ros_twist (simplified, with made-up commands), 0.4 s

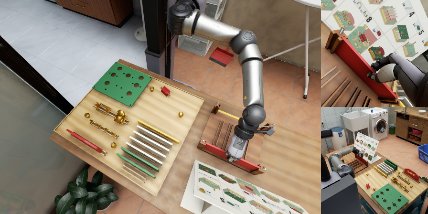R 486 -539 76, 0 -3 -100, 1 -100 3, 3, tips 13 32 105, 20 47 106, 6 47 105, -9 36 47. Base. Camera 311 -789 748, -24 42 -88, 89 46 -3

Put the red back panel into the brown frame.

twist: {linear: {x: 0.000, y: 0.000, z: 0.000}, angular: {x: 0.00, y: 0.00, z: 0.00}}
gripper: {position: 0.010}
thumb: {thumb_x: -0.005, thumb_y: -0.057, thumb_z: 0.019}
index: {index_x: 0.005, index_y: 0.032, index_z: 0.008}
middle: {middle_x: 0.004, middle_y: 0.032, middle_z: 0.012}
ring: {ring_x: 0.000, ring_y: 0.000, ring_z: 0.000}
cmd_vel: {linear: {x: 0.000, y: 0.000}, angular: {z: 0.000}}
